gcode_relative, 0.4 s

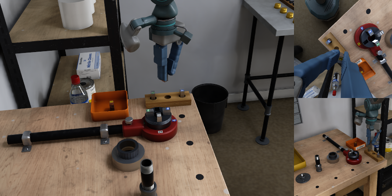R 562 -267 114, 3 1 -100, 94 33 3, 11. Camera 862 514 594, -25 -79 -55, -94 33 -5

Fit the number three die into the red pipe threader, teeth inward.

G91 G1 X12.7 Y22.9 Z0.3 A0.2 B-0.3 C44.6 S0.0
